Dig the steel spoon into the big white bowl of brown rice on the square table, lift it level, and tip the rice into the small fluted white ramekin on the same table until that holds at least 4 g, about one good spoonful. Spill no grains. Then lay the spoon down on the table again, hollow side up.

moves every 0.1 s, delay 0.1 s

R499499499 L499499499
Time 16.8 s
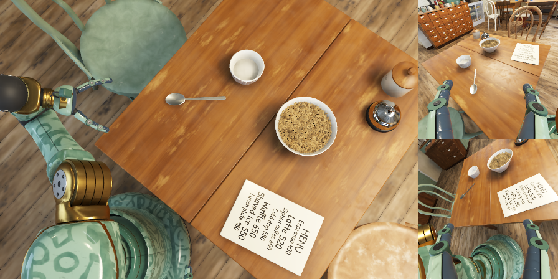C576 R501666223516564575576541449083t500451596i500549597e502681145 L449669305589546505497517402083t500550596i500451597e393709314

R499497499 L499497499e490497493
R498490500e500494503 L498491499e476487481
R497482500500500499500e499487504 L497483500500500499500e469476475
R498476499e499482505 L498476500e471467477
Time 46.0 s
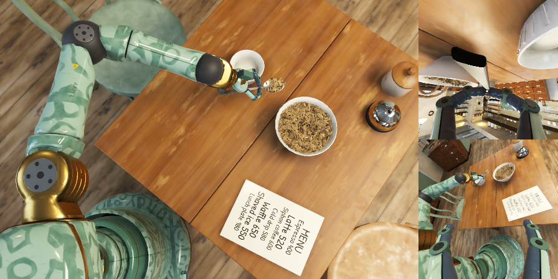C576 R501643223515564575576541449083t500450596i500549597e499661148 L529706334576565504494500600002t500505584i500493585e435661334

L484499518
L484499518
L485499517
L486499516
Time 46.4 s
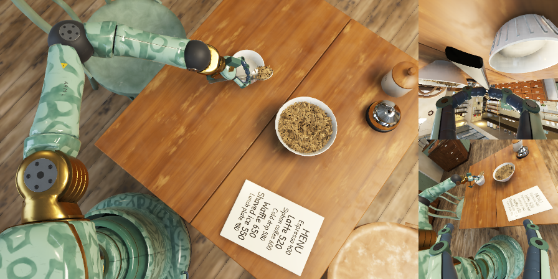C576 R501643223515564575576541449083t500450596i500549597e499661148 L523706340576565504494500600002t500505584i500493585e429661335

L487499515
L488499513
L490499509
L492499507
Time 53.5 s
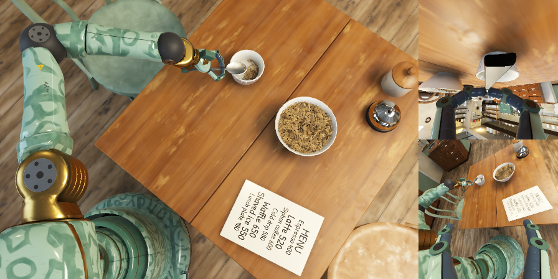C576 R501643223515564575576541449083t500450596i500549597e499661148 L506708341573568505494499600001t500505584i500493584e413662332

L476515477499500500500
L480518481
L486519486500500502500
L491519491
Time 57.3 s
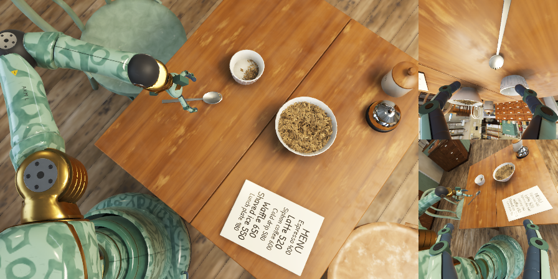C576 R501643223515564575576541449083t500450596i500549597e499661148 L488697323549587503494500600067t500539594i500461594e404660329

L489469489500500512500
L492479493500500507500
L495489497500500504500
L498496499
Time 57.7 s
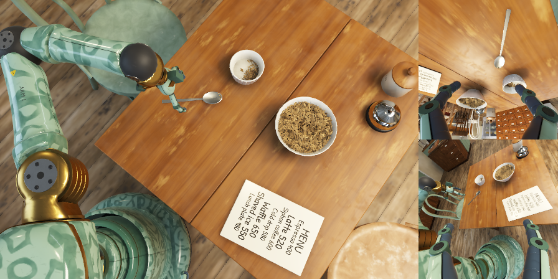C576 R501643223515564575576541449083t500450596i500549597e499661148 L485687320538592502494500600067t500539594i500461594e407659330

hold
hold
hold
hold
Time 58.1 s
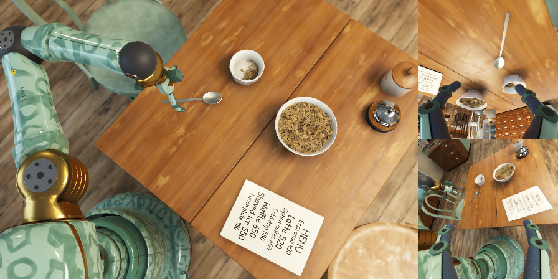C576 R501643223515564575576541449083t500450596i500549597e499661148 L485687320537593502494500600067t500539594i500461594e408659331

hold
hold
hold
hold
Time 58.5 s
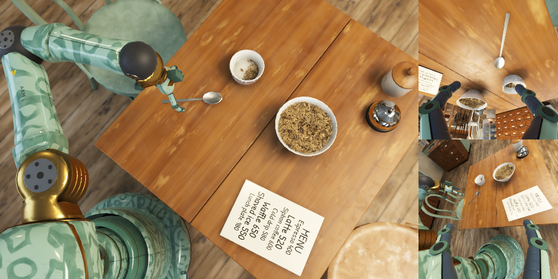C576 R501643223515564575576541449083t500450596i500549597e499661148 L485687320537593502494500600067t500539594i500461594e408659331

hold
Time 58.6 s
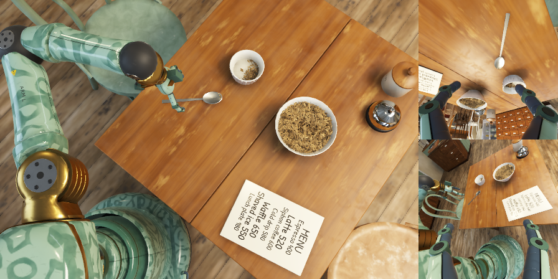C576 R501643223515564575576541449083t500450596i500549597e499661148 L485687320537593502494500600067t500539594i500461594e408659331

hold
hold
hold
hold
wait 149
done
